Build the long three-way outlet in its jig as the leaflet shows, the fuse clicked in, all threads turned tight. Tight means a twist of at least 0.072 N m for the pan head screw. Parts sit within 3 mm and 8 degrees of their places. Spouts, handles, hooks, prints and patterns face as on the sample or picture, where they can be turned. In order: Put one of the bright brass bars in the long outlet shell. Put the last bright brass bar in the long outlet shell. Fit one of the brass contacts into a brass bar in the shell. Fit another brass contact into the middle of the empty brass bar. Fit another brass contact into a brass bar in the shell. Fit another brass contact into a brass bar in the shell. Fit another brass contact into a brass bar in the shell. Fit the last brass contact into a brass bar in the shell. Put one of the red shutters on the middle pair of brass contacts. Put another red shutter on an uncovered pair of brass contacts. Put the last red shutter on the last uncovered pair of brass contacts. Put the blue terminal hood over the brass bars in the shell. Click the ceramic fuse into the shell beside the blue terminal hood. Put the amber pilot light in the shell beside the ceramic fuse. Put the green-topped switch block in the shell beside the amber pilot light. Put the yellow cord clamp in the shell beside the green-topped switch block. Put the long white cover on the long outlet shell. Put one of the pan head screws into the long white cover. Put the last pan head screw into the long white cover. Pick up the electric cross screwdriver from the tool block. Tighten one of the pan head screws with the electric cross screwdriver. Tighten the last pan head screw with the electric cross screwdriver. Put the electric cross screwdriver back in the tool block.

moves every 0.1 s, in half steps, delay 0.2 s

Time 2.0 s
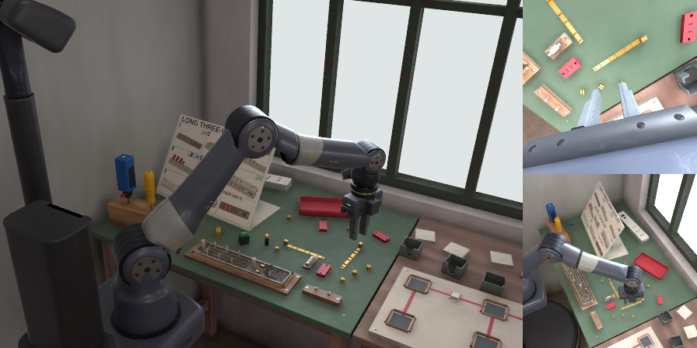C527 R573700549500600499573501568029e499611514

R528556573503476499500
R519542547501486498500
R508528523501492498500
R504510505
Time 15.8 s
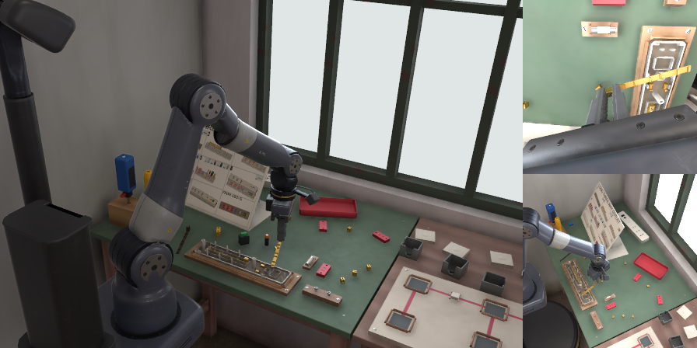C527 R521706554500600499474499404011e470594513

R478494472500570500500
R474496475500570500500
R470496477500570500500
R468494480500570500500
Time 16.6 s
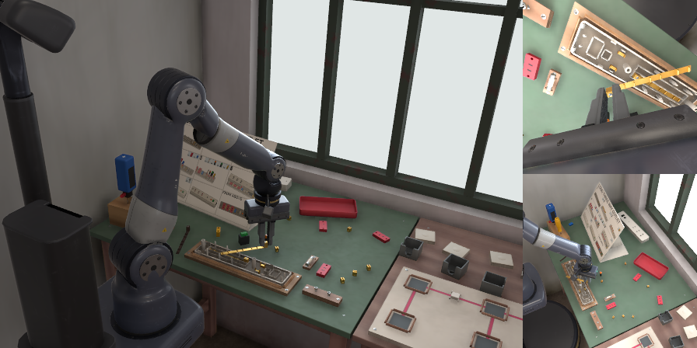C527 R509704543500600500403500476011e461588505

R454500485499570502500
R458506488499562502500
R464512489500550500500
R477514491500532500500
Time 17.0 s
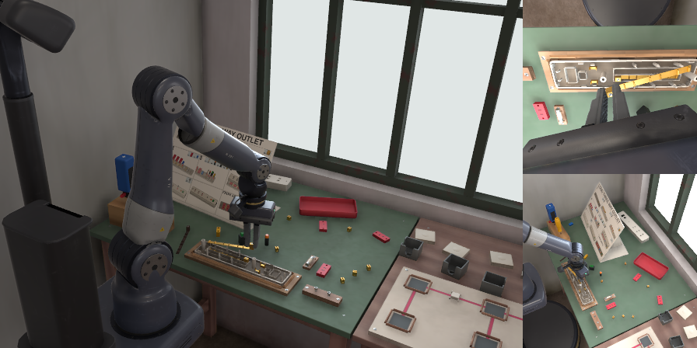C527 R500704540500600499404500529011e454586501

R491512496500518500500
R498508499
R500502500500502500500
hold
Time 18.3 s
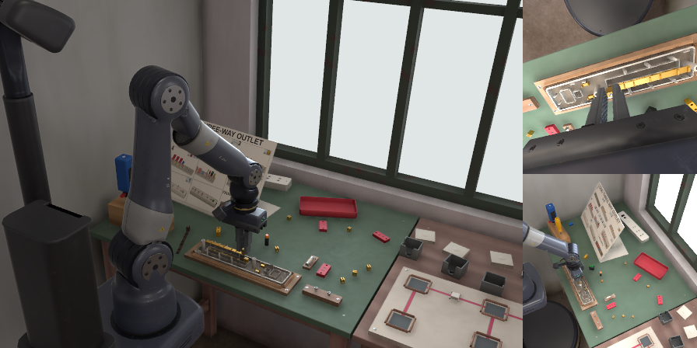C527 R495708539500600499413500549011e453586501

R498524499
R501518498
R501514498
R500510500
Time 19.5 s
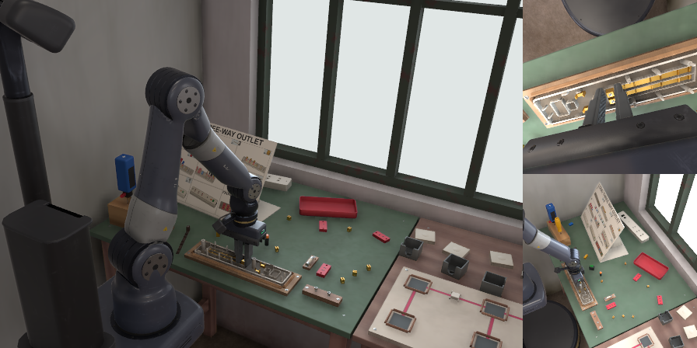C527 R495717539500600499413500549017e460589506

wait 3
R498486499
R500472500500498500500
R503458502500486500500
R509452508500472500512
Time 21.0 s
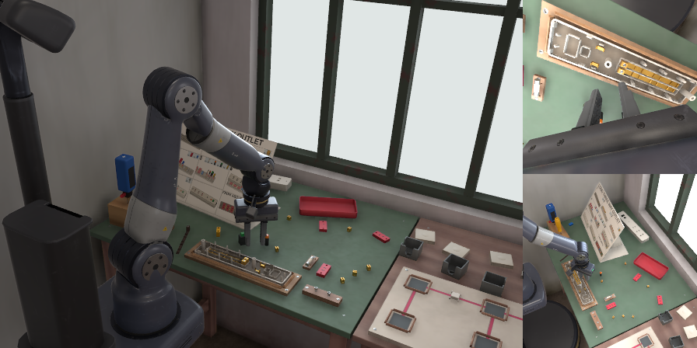C527 R504707547500600500403500476029e459588506

R524506522500428500500
R523508523500428500500
R523510523500428500500
R525510524502426501500
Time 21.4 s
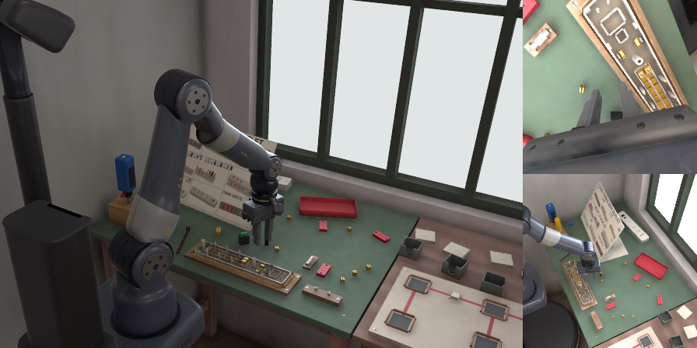C527 R509708553500600499429499429029e464591511

R525512524502426501500
R525516524500428500500
R525520524500436500500
R522522520500446500500
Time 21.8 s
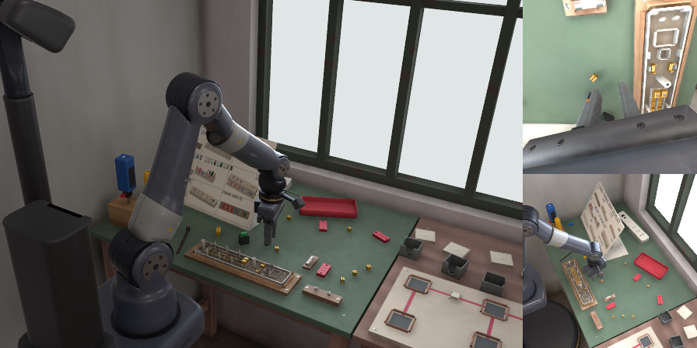C527 R514711558499600500477500403029e469594515

R515520513501462498500
R507514505501478498500
R502506501500490500500
R500502500500496500500
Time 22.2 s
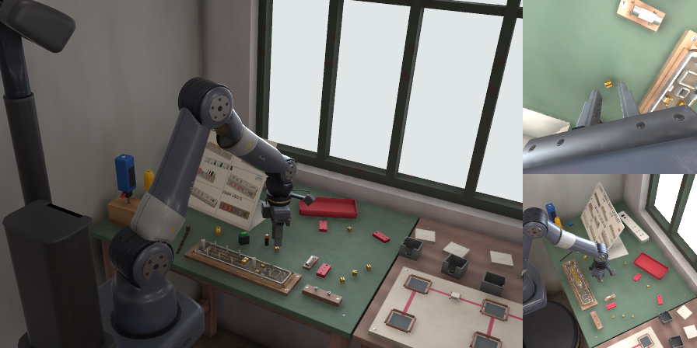C527 R518715562499600499515499401029e474598520

hold
hold
R499504497
R499510497500502500492
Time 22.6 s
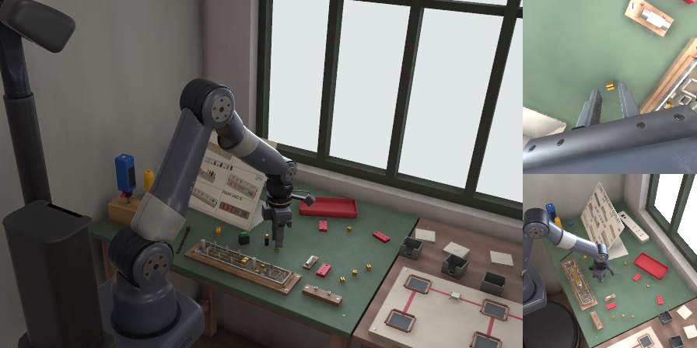C527 R519717563500600499522500402029e475598521

R499514497
R498514499
R500512500
R500510500
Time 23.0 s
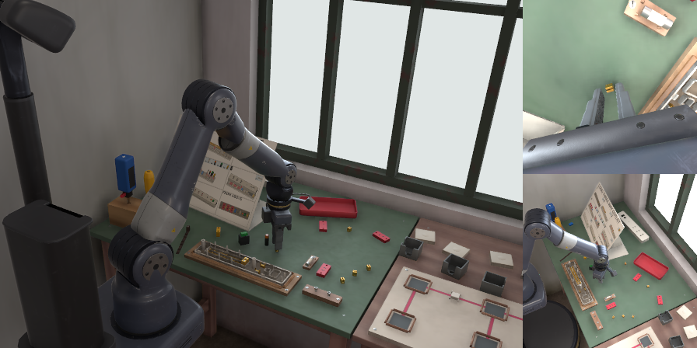C527 R519719563500600499521499402021e475599522

R499506497
R499504497
hold
hold
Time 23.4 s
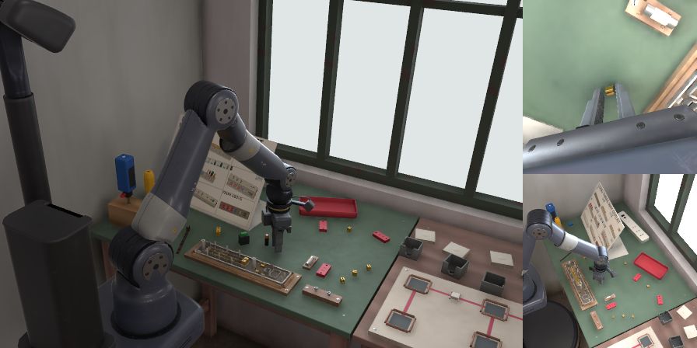C527 R519721563500600499521500402021e476600523

R498498499500500500479
hold
hold
hold
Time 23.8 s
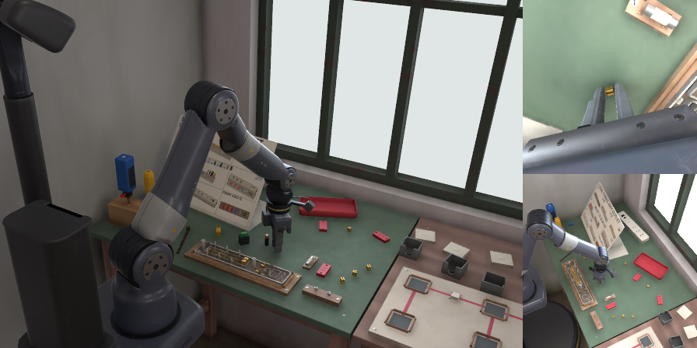C527 R519721563500600499521499402014e477600523

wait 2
R500490500
R497478498500494500500
R482464487500482500500
R464454478500468500500
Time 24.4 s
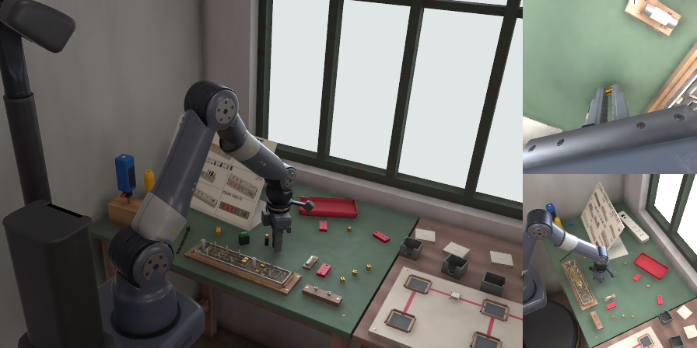C527 R519721563500600499521499402010e476600523

R443454466500448500500
R429460458500434500500
R420470454500428500500
R418478453499430502500
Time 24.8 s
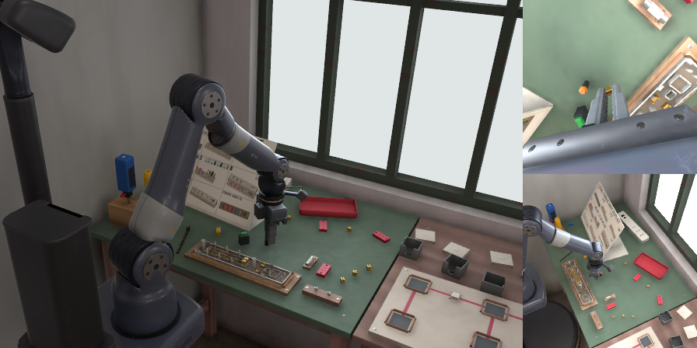C527 R511712558500600500544500410010e468593516

R429490458499444502500
R443502466499458502500
R468508480499476502500
R486510493502490501500
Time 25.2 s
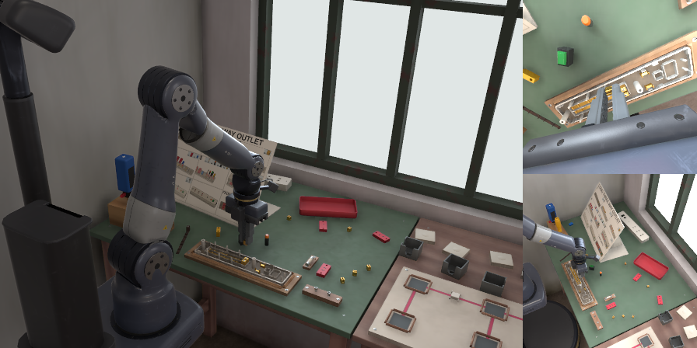C527 R495707549500600500581500441010e455587505

hold
R501502498500500500500
hold
hold
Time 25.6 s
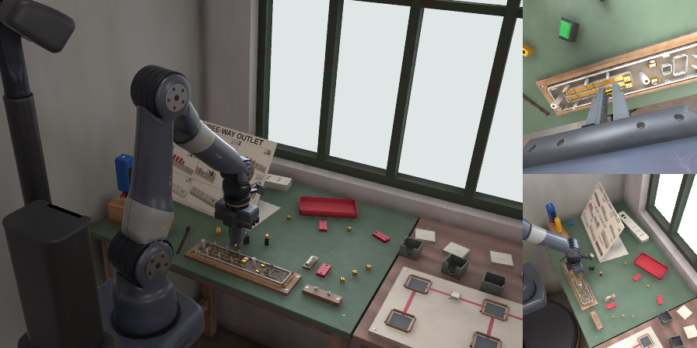C527 R490709546500600500587500451010e453587503

R500508500
R498520499
R498524499
R500522500
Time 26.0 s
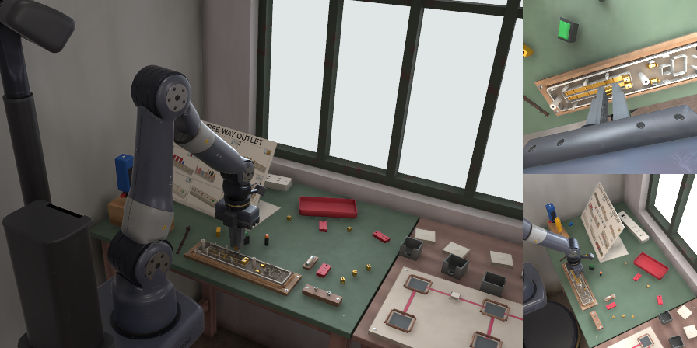C527 R491710546500600500587500451010e454587504

R500520500
R501518498
R501514498
R500510500
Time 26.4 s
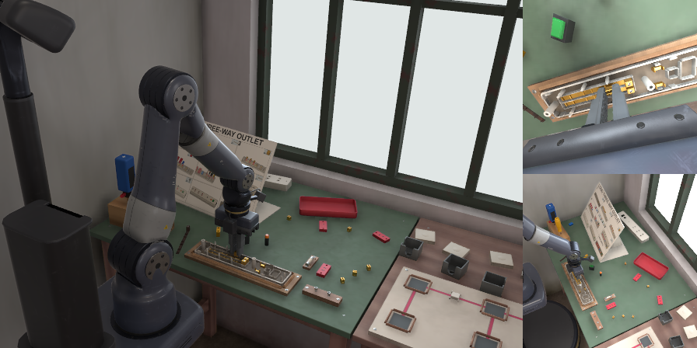C527 R490715546500600500587500451010e457588508

R500510500
R500510500
R501512498
R501516498
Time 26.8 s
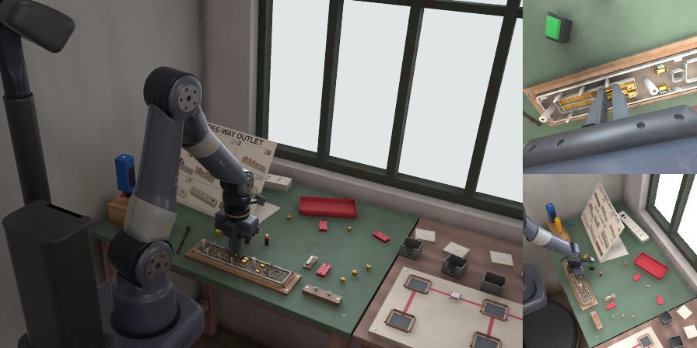C527 R490717546500600500587500451010e458589509

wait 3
R501510498
R501504498
R501502498
R501500498500500500510
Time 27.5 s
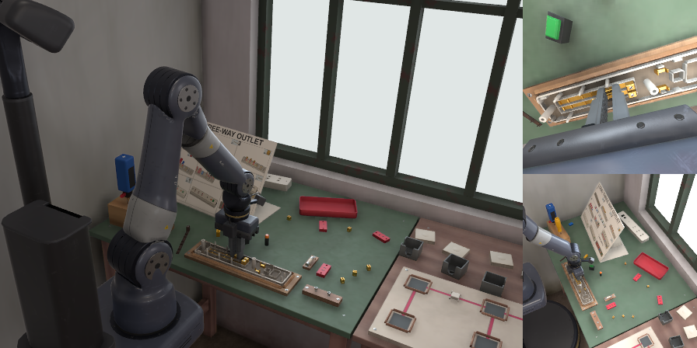C527 R490717546500600500587500451010e458589509

R501500498500500500506
hold
hold
hold
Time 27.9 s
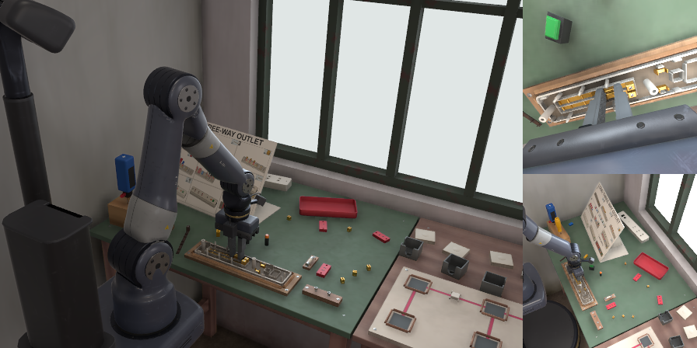C527 R491717546500600500587500451016e458589509

hold
R498488499
R500476500
R508462498
R522456496500498500512
R553464493500494500500
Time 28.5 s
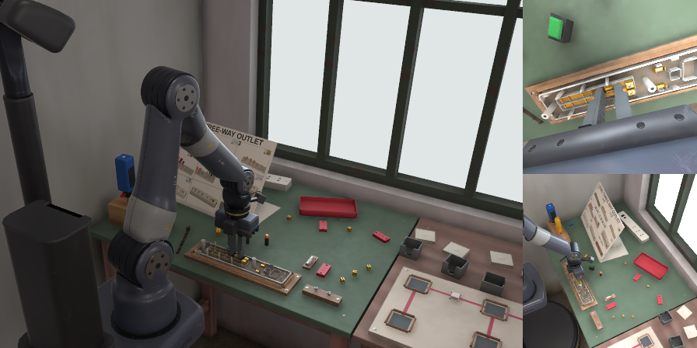C527 R490715546500600500587500451016e457588507

R586478489500492500500
R601494487499490502500
R608500485500488500500
R608506485498486499500
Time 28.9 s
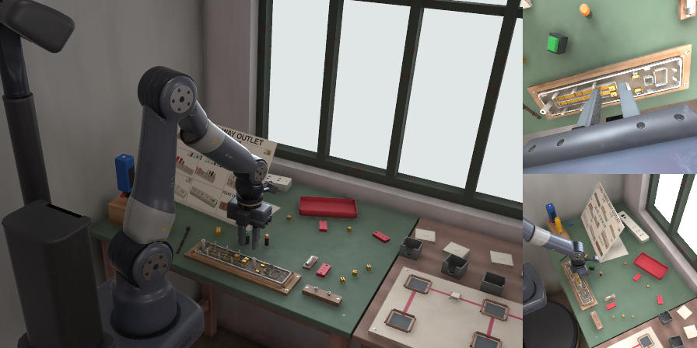C527 R501707545500600500589500454028e458588505

R610508486498486499500
R608510488501486498500
R607508486501486498500
R608508485498486499500
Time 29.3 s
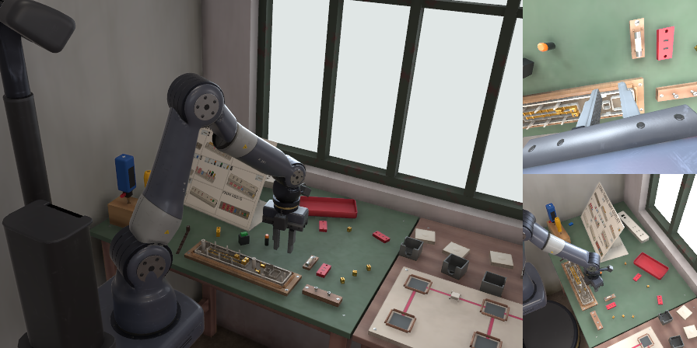C527 R525708542499600500593501463028e472593508

R607508486498486499500
R608512488501486498500
R602514486501488498500
R587520487501492498500
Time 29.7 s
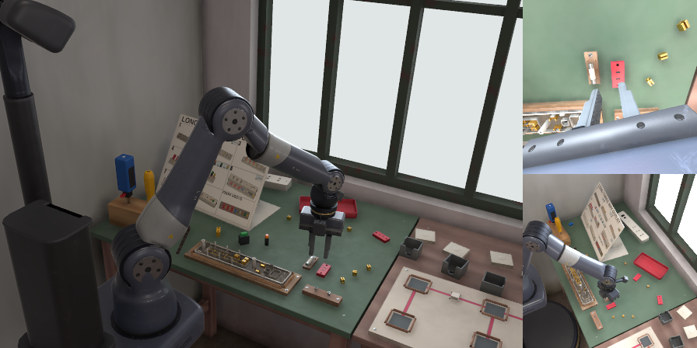C527 R549710539499600500596501474028e487601510

R569522492499494497500
R539520496
R517514497500498500500
hold
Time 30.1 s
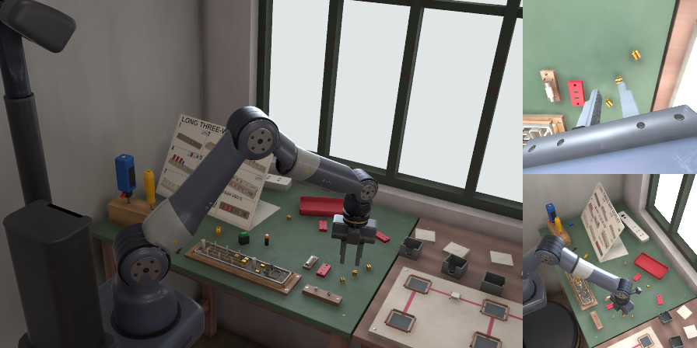C527 R568715537499600500598501481028e500612511

hold
hold
hold
hold
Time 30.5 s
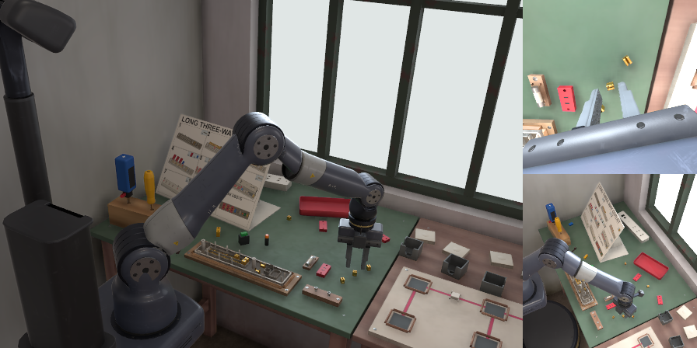C527 R571717537499600500598501481028e502614511

R496498499
hold
hold
hold
R500504500500504500500
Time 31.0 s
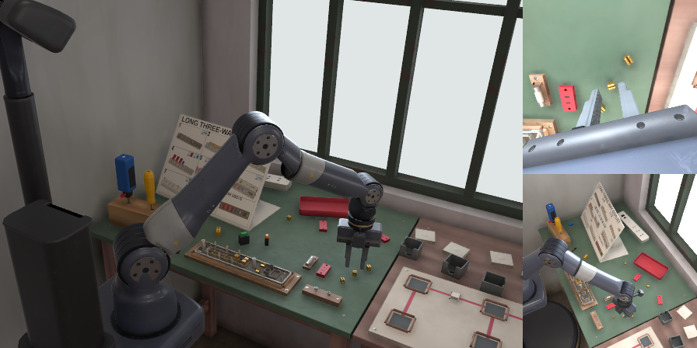C527 R570716537499600500598501481028e502613511

R501510498500508500493
R502514497500510500500
R501516496500510500500
R499514497
R498510499
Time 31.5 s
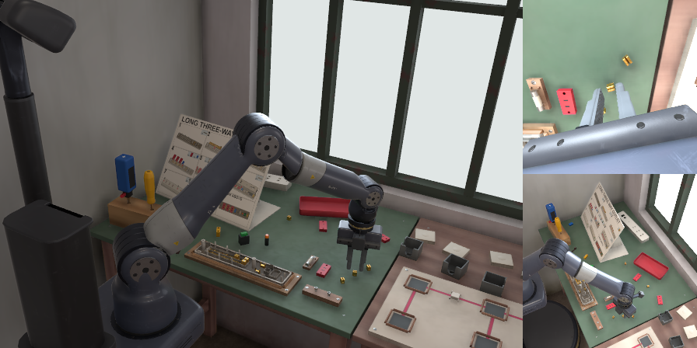C527 R571718537499600500597501477021e503615511

R498506499
hold
R500500500
R500500500501500498479
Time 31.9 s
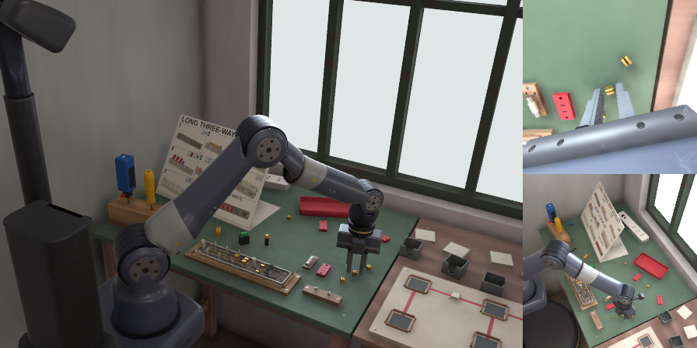C527 R571721536499600500597501474021e504616512

hold
hold
hold
hold
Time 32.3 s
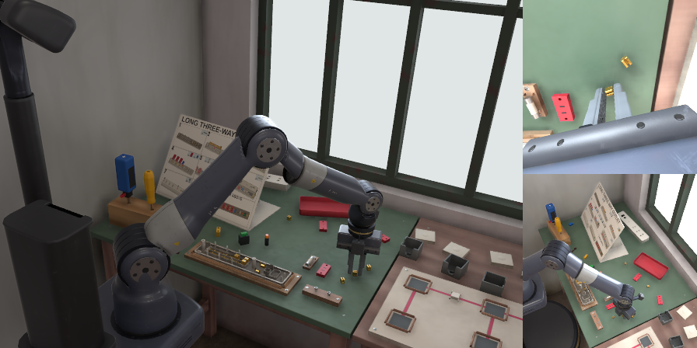C527 R571722536500600500597500474012e504616512

hold
R497488501
R493478500
R479470502500502500500
R458464505500504500500
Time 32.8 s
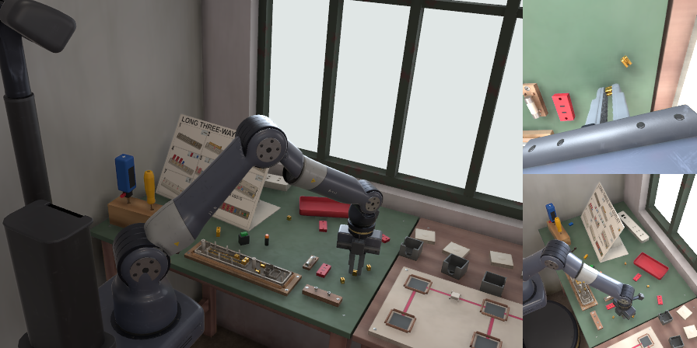C527 R571721537500600500597500474011e504615511

R425464509500506500500
R396470513499506502500
R379476516499508502500
R379482516500510500500
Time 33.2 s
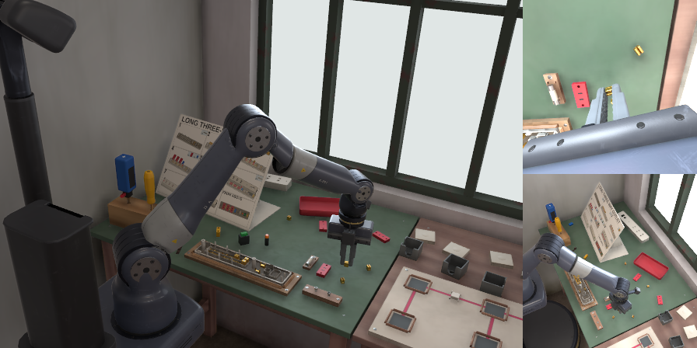C527 R562714538500600500596500472011e496608511

R379488516500510500500
R379488516499510502500
R379488516501512503500
R378488515502512501500
